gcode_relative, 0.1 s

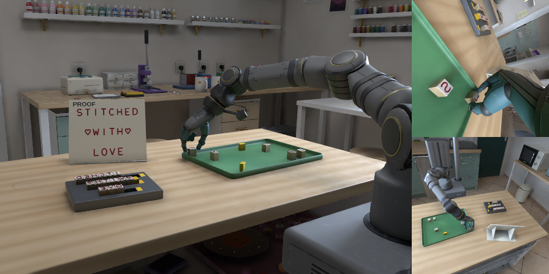R 645 81 30, 31 -4 -95, 8 100 -1, 16, tips 12 19 104, 13 60 105, 5 36 62. Base. Camera -278 638 307, 82 -53 -22, -54 -84 1

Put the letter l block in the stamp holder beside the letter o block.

G91 G1 X0.0 Y0.0 Z-0.5 A0.0 B0.0 C0.0 S9.6
M100 (thumb) 0.0 1.1 0.0
M100 (index) 0.0 -1.2 0.0
